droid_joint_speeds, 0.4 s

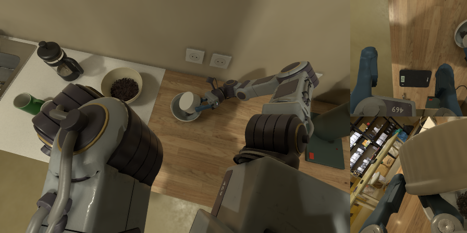R joints 132 110 -12 85 -25 -69 -97, 234 -359 124, 56 83 -7, 69 -51 -51, 4. L joints 153 -13 67 79 60 -67 8, 306 -60 438, 0 0 -100, 0 -100 0, 72. Torso joints 681. Base. Camera 185 -50 788, 16 -32 -93, -90 -44 0

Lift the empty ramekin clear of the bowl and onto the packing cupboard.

[0.28, 0.30, -0.06, -0.26, 0.00, -0.39, -0.14, 1.00, 0.00, 0.00, 0.00, 0.00, 0.00, 0.00, 0.00, 0.00, 0.000, 0.000, 0.000, 0.000]
